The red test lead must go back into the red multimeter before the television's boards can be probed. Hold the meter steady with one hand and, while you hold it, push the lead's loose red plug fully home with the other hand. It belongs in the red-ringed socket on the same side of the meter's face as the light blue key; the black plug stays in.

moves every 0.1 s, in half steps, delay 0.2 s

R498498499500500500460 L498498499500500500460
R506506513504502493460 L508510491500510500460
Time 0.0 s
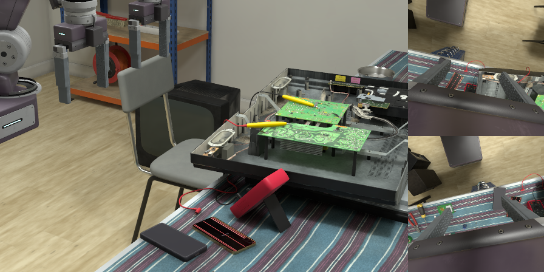C523 R438620590500600500551500586110e375558583 L466625666500600500551500586110e404547660

R520520532512504481460 L526530478499528502460
R533532552519508470460 L540550467499544502460
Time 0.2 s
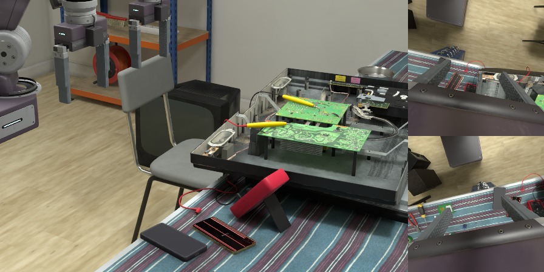C523 R438621591500600500551500586105e375558583 L467625666500600500552500585110e404547660

R543536566525512461460 L551564457499554502460
R549536576529516455477 L553572451499560502466
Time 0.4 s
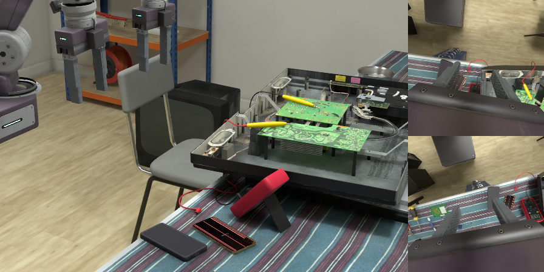C523 R441623595508600505553491585056e373557583 L470629663499600500562501578059e407549660

R551532580532520449500 L552576448497562501500
R550526577533528445500 L548578448498564499500
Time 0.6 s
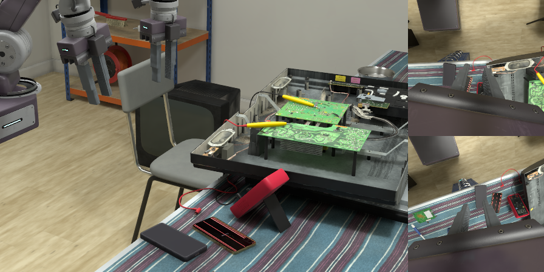C523 R446628602523596513554476581027e369554583 L476637658497600500577502564025e414552659

R550518570532534442500 L546580446497564498500
R542510553530536446500 L540574449498560496500
